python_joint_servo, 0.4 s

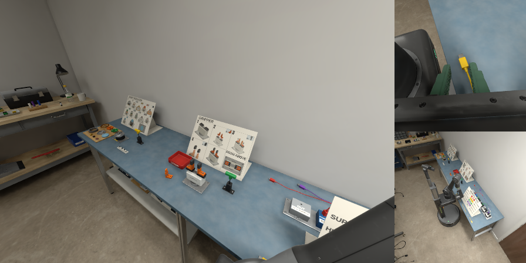R joints 54 37 124 43 65 17, 216 -60 65, 21 76 -62, 96 -27 0, 31. Torso joints 468. Base. Camera -97 51 685, 71 50 -50, 58 -82 0
arm.servo_j([0.937, 0.640, 2.161, 0.751, 1.138, 0.292])
arm.gripper.move(0.031)
torso.move(0.468)
base.move(0.000, 0.000, 0.000)

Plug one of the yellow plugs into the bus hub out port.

arm.servo_j([0.845, 0.779, 2.181, 0.886, 1.015, 0.177])
